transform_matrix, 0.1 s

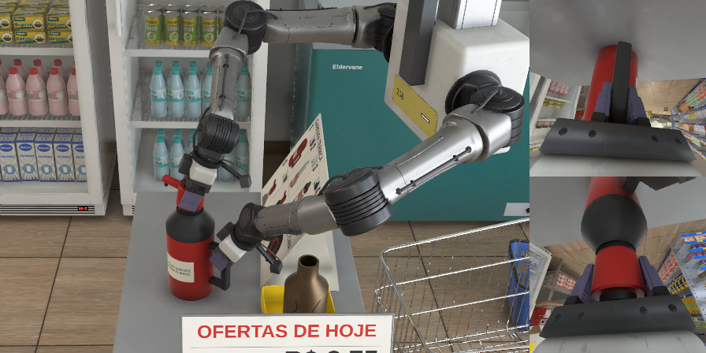R 614 -29 268, 36 -10 -93, 26 97 0, 61. L 555 37 125, 36 -42 -83, 76 65 0, 22. Base. Camera 959 1407 1281, -29 -79 -54, -95 32 4
right matrix: -0.894 0.260 0.364 0.614 0.240 0.966 -0.101 -0.029 -0.378 -0.003 -0.926 0.268; gripper: 0.061
left matrix: -0.542 0.757 0.364 0.555 0.628 0.653 -0.424 0.037 -0.558 -0.001 -0.830 0.125; gripper: 0.022
base: 0.000 0.000 0.000

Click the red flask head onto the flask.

right matrix: -0.907 0.260 0.330 0.616 0.243 0.966 -0.092 -0.030 -0.343 -0.003 -0.939 0.266; gripper: 0.051
left matrix: -0.542 0.757 0.366 0.555 0.627 0.654 -0.423 0.037 -0.560 0.000 -0.829 0.124; gripper: 0.000
